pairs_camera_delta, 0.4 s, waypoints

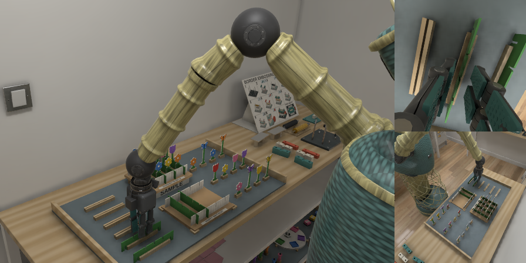R -175 302 1153, -5 91 42, 71 33 -62, 24. Base. Camera 833, 5 -91 -42

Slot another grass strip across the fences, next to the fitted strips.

position x=-1 y=+17 z=+8 rotation rx=+0.0 ry=+0.0 rz=-0.1 grip=-10 | base forward=+0 left=+0 turn_left=+0.0
